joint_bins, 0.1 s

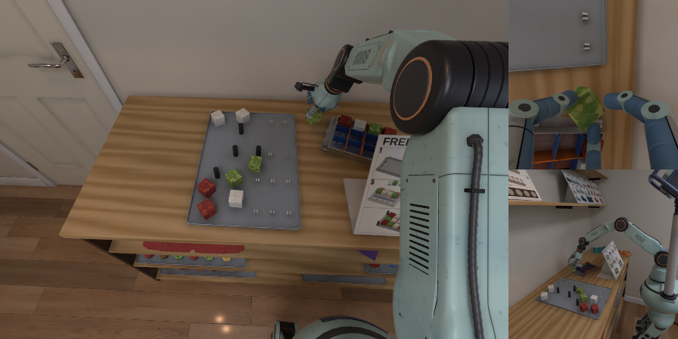R joints -7 46 75 16 32 20, 702 124 128, 39 20 -90, 86 -44 27, 39, tips 0 -30 147, 20 11 145, -26 16 147. Torso joints 318. Base. Camera 39 221 698, 55 9 -83, 16 -99 0

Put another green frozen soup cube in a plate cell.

137 127 131 138 133 100 39 128 127 128 129 128 129 127 129 128 128 128 128 128
